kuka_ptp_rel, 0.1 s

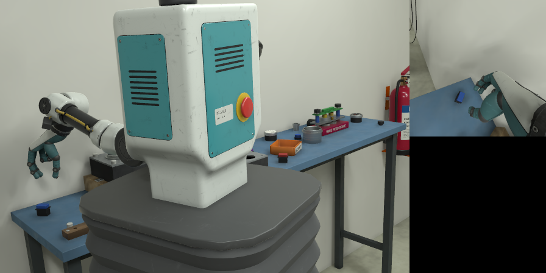R joints 44 -1 65 10 -75 -18, 658 -182 124, -1 0 -100, 94 33 0, 40, tips 15 19 125, 24 74 126, 6 74 125, -10 41 66, -21 39 59. Torso joints 442. Base. Camera -483 611 535, 57 -79 -24, -82 -57 -6

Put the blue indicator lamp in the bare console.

PTP_REL {A1 0.40, A2 -0.14, A3 -3.52, A4 1.07, A5 2.97, A6 -1.96}
GRIP(39.7)
